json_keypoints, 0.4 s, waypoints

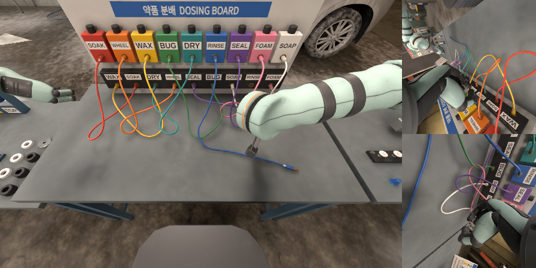R 438 -214 988, 8 -79 -60, 92 29 -26, 8, tips 14 23 91, 15 51 92, 5 36 62. L 471 349 1076, 80 1 -59, 18 95 27, 0, tips 14 -31 91, 15 -47 91, 5 -37 62. Base. Head 0 45. Camera 155 1 1327, 58 0 -81, 0 -100 0
{"right": {"points": [428.8, -118.7, 1060.5, 425.0, -218.0, 991.7, 450.8, -210.0, 984.4], "thumb": [14.5, 23.0, 91.1], "index": [15.4, 50.9, 91.8], "middle": [5.2, 36.1, 62.5]}, "left": {"points": [374.8, 347.8, 1146.9, 473.3, 358.7, 1078.4, 469.6, 339.7, 1073.0], "thumb": [14.5, -31.1, 90.6], "index": [15.4, -47.5, 91.4], "middle": [5.4, -36.6, 62.1]}, "base": [0.0, 0.0, 0.000], "head": [0.000, 0.785]}

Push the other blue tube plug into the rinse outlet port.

{"right": {"points": [417.6, -171.2, 994.7, 378.7, -262.3, 926.2, 399.5, -264.2, 920.2], "thumb": [14.5, 28.4, 90.5], "index": [15.3, 50.8, 91.7], "middle": [5.2, 36.1, 62.4]}, "left": {"points": [375.0, 347.7, 1146.9, 473.4, 358.6, 1078.3, 469.8, 339.6, 1073.0], "thumb": [14.3, -30.9, 90.7], "index": [15.3, -47.7, 91.6], "middle": [5.3, -36.6, 62.2]}}
